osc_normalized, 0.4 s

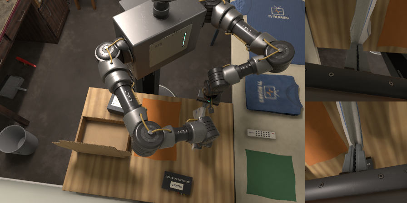R 521 -68 227, -4 10 -99, 76 65 4, 2. L 385 88 228, 5 2 -100, -75 -65 -5, 2. Base. Camera 592 -382 1295, -32 21 -92, 53 85 1

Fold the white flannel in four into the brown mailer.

[-0.056, -0.522, 0.094, -0.033, -0.146, -0.492, 1.00, 0.283, -0.327, 0.091, 0.061, -0.093, -0.485, 0.99, 0.000, 0.000, 0.000]
